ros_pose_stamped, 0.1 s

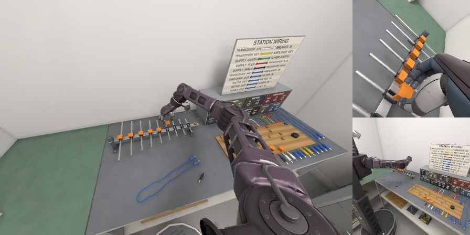R 573 -221 986, 0 0 -100, 25 97 0, 22, tips 13 22 104, 20 57 105, 5 56 106, -9 35 47, -18 35 43. Base. Head -28 42. Camera 126 -39 1453, 65 -35 -67, -47 -88 0
pose: {position: {x: 0.5730, y: -0.2215, z: 0.9858}, orientation: {x: 0.123, y: 0.992, z: 0.000, w: 0.001}}
gripper: {position: 0.0218}
thumb: {thumb_x: 0.0127, thumb_y: 0.0221, thumb_z: 0.1044}
index: {index_x: 0.0198, index_y: 0.0568, index_z: 0.1053}
middle: {middle_x: 0.0050, middle_y: 0.0563, middle_z: 0.1056}
ring: {ring_x: -0.0085, ring_y: 0.0352, ring_z: 0.0469}
little: {little_x: -0.0183, little_y: 0.0350, little_z: 0.0427}
base: {forward: 0.0000, left: 0.0000, turn_left: 0.000}
head: {pan: -0.489, tilt: 0.734}

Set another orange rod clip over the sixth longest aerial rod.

pose: {position: {x: 0.5729, y: -0.2232, z: 0.9856}, orientation: {x: 0.124, y: 0.992, z: 0.001, w: 0.001}}
gripper: {position: 0.0073}
thumb: {thumb_x: 0.0124, thumb_y: 0.0315, thumb_z: 0.1021}
index: {index_x: 0.0193, index_y: 0.0522, index_z: 0.1043}
middle: {middle_x: 0.0047, middle_y: 0.0511, middle_z: 0.1042}
ring: {ring_x: -0.0087, ring_y: 0.0350, ring_z: 0.0470}
little: {little_x: -0.0180, little_y: 0.0350, little_z: 0.0427}
base: {forward: 0.0000, left: -0.0003, turn_left: -0.001}
head: {pan: -0.487, tilt: 0.734}
